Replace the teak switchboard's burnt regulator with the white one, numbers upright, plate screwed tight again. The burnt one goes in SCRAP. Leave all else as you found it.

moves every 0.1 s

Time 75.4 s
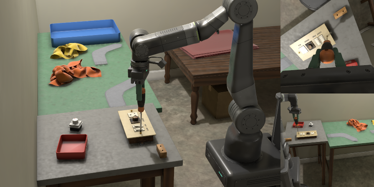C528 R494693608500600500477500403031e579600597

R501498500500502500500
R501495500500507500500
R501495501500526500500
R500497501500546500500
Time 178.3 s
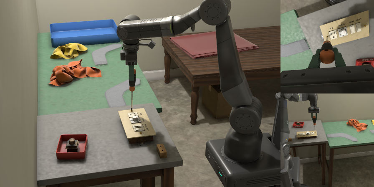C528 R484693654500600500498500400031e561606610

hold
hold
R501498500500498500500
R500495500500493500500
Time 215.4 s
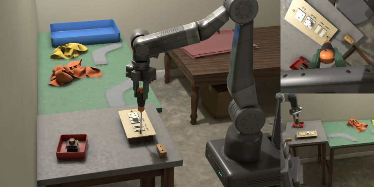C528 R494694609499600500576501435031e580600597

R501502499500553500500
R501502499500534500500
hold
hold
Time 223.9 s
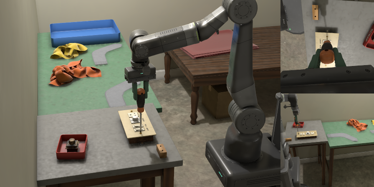C528 R494694608500600500404500473031e579600597

R500502500500556499500
R500502500500557499500
R501502501500557499500
R501502501500557499500
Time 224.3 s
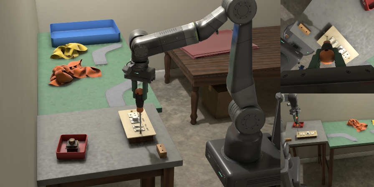C528 R493694608500600500417500555031e578600597

R501502501500557499500
R501502501500558499500
R501502501500558499500
R501502500500557499500
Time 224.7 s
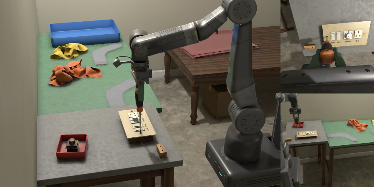C528 R493694609500600500489500599031e578600597

R502502500500557499500
R502502500500557500500
R502502500499557500500
R502502500499557500500
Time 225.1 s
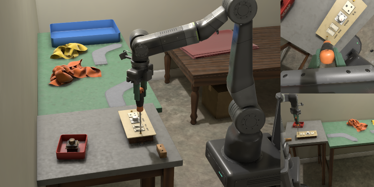C528 R493694609499600500568501573031e579600597

R502502500499558500500
R502502500500558500500
R501502499500557500500
R501502499500557500500
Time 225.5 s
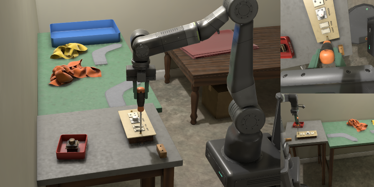C528 R494694609499600500600501494031e579600597

R501502499500557500500
R501502499500557500500
R501502499500558500500
R501502499500554500500
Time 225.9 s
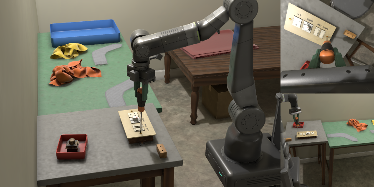C528 R494694609499600500560501420031e579600597

R501502500500533500500
R501502500500512500500
hold
hold
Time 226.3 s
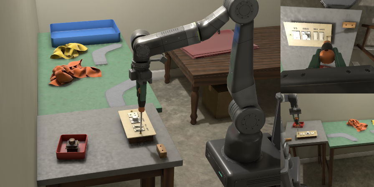C528 R494694608499600500534500406031e580600597

R500498500501498500500
R500495500501493500500
R500495501500474500500
R501498501500454500500
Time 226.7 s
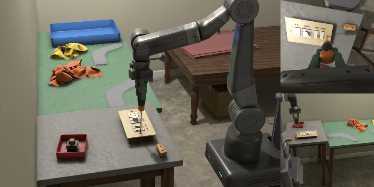C528 R494693609499600500551501414031e580600597

R500499501500445500500
R500499500500444500500
R500500500500444500500
R500500500500444500500
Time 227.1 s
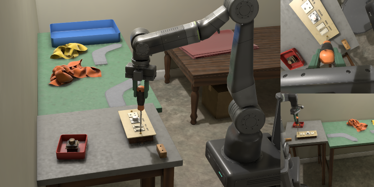C528 R494693609499600500598501482031e580600597

R500499500500444500500
R500499500500444500500
R499499500500444500500
R499499499500443500500
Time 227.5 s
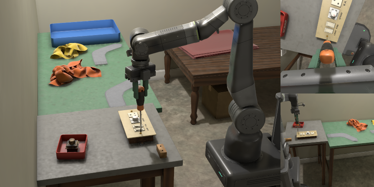C528 R494692609500600499578501563031e579600597

R500500499500443500500
R500500499500444500500
R500499499500444500500
R501499499500444501500
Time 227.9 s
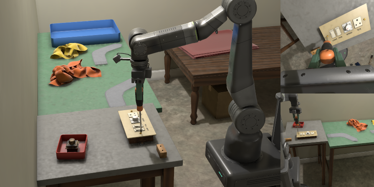C528 R493693608501600499503501600031e578600597

R501499499500444501500
R501499499501444500500
R501499499501444500500
R501500499500443500500
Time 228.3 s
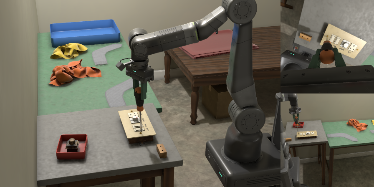C528 R493692608501600500426500567031e579600597

R501499500500443500500
R502499500500444500500
R502499500500444500500
R502500500500448500500
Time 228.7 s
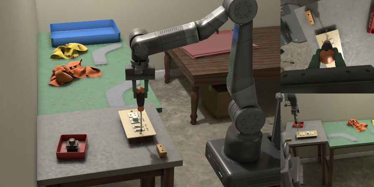C528 R494692608501600501401501487031e579600597

R501503500500468500500
R500505500500493500500
R500504500500522500500
R500505500500546500500
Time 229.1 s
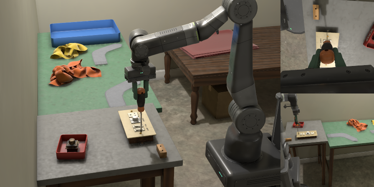C528 R494693608501600501404501473031e579600597

R500505500500556500500
R500505500500558500500
R500505500499558500500
R500505500499558500500
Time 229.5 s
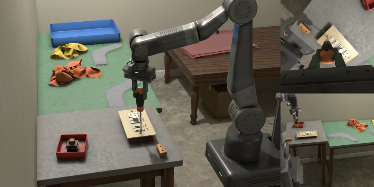C528 R493693608500600501417500555031e579600597

R500505500499558500500
R500505500499558500500
R500505500499558500500
R500505500499558500500
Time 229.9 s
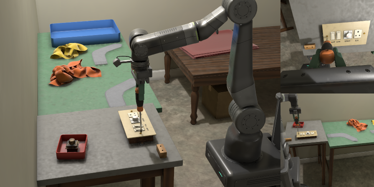C528 R493693609500600500488500599031e578600597

R500505500499557500500
R501505500499557500500
R501505500500558500500
R501505500500558500500
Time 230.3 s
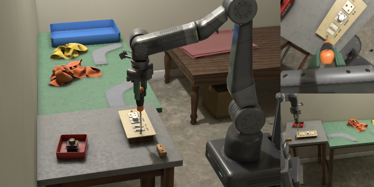C528 R494693609500600499568500573031e579600597

R501505500500558500500
R501505500500558500500
R501505500500558500500
R501505500501558500500
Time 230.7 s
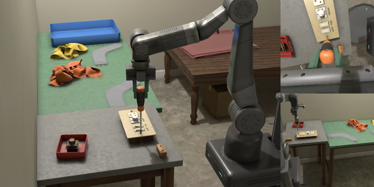C528 R494693609500600499600500495031e579600597

R501505500501558500500
R502505500501558500500
R502505500501558500500
R501505499501554499500
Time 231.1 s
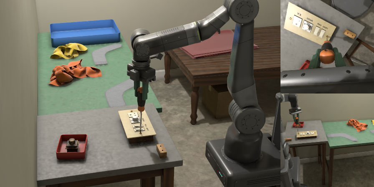C528 R494693608499600499561500420031e580600597

R501505500501534499500
hold
R501505501501503499500
hold
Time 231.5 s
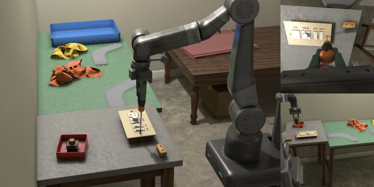C528 R494693608499600500535500406031e580600597

hold
R501501500501499499500
R501496500500494500500
R501495500500474500500
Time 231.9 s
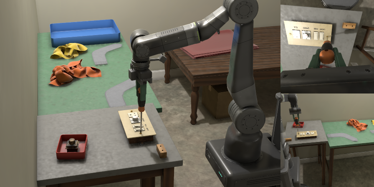C528 R494693608500600500539501408031e580600597

R500497501500454500500
R500499501500446500500
R500500501500444500500
R500500500500444500500
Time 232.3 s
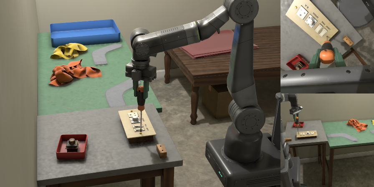C528 R494693609499600500592501461031e580600597

R500500500500444500500
R500499500500444500500
R499499500500444500500
R499500500500444500500
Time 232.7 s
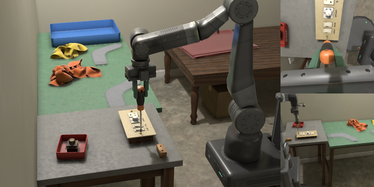C528 R494693609500600500590501544031e579600597

R500500499500443500500
R500499499500443500500
R500499499500444500500
R500499499500444500500
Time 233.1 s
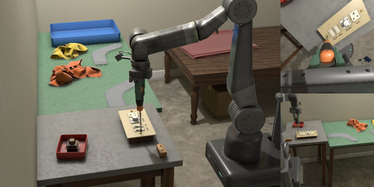C528 R493693609500600499524501597031e579600597

R500499499500444500500
R501499499500444500500
R501500499500444500500
R501500499500444500500
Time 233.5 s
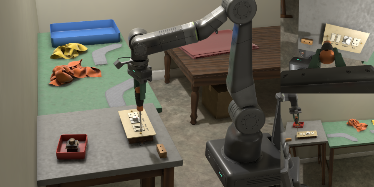C528 R493693608501600500442501581031e578600597

R501499499500443500500
R502499499500443500500
R502499500500444501500
R502500500500444501500
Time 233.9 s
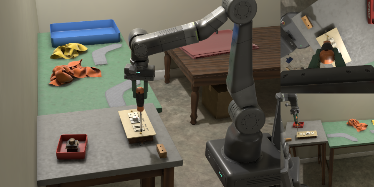C528 R494693608501600500400501508031e579600597

R502500500500448500500
R501502500500468500500
R500505500500493500500
R500505500500523500500
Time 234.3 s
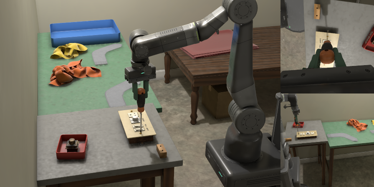C528 R494694608500600500408500461031e579600597

R500504500500546500500
R500504500500556500500
R500503501500554499500
R501503501500534499500
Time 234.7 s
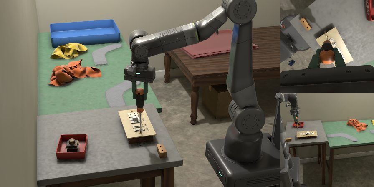C528 R493694608500600500406500534031e578600597

R501503500
hold
hold
R501503500500517499500
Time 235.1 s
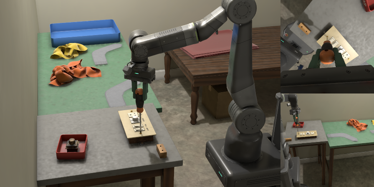C528 R493694608500600500410500544031e578601597

R501503500500534500500
R501503501500539500500
R501503501500539499500
R501503501500540499500
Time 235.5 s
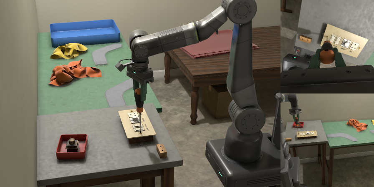C528 R493694608500600499446500584031e578601597

R501503500500540499500
R501503500500540499500
R501503500500540499500
R501503500500539500500
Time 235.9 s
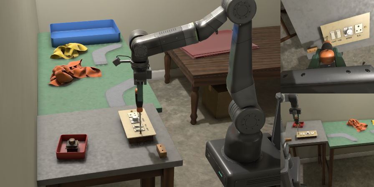C528 R493694609500600500503500600031e578601597

R502503500500538500500
R501503500500529500500
R501503500499519499500
R501503500499514499500
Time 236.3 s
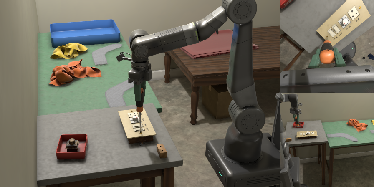C528 R493694609500600499545501589031e578600597

R501503500500514500500
R501503500500514500500
R501503500500514500500
R500500500500500500500
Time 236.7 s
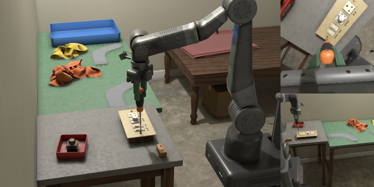C528 R493694609499600499562501579031e578600597

hold
hold
hold
hold
R501494500
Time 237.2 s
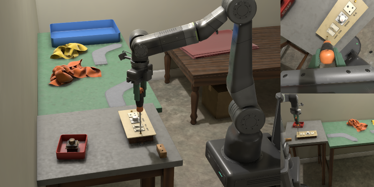C528 R493694609500600499557501582031e578600597

R500487500500499500500
R495478503501493500500
R489474509502484499500
R479482516504470499500
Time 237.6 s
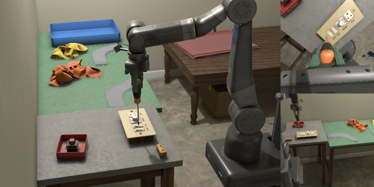C528 R490685612500600501541498591031e578600597

R469494523506458498500
R465500526507453497500
R465500526507452497500
R466499526506452497500
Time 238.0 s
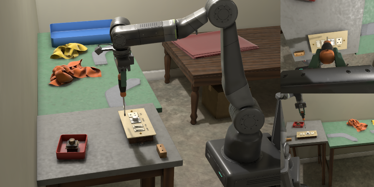C528 R474684624501599511471489595031e564604599

R466499525506452495500
R466499525507452494500
R466499525507452493500
R467499524507452492500
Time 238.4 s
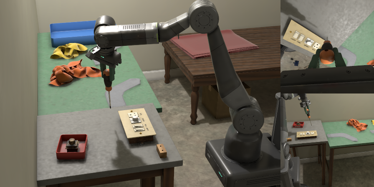C528 R459684635500598521414489550031e549610601

R468500524507454491500
R471503522507458492500
R475508518506464494500
R484518511504476496500
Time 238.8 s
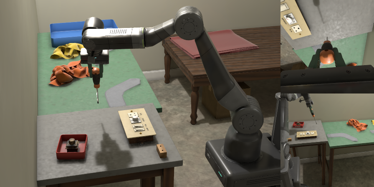C528 R447687645497596528400499492031e538616604

R493527505502488498500
R498531502501495499500
R501530500
R502520499
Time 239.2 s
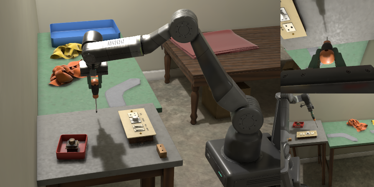C528 R446701646496596529401501485031e533619604

R501508499
R501501499
hold
hold
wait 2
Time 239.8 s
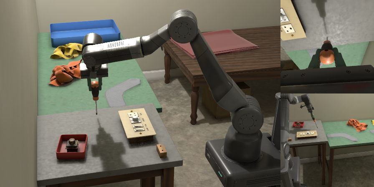C528 R445702646496596529401500485031e533620604

R502504500500500501507
R502510499
R502509494
R503506487499500500500
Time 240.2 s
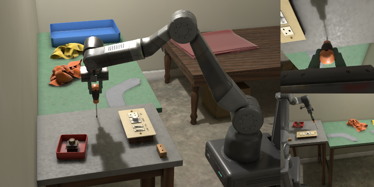C528 R446705644495595529401500485031e533620604

R505508479496500500500
R506513473494500499500
R506516471493500499500
R506518472493500499500
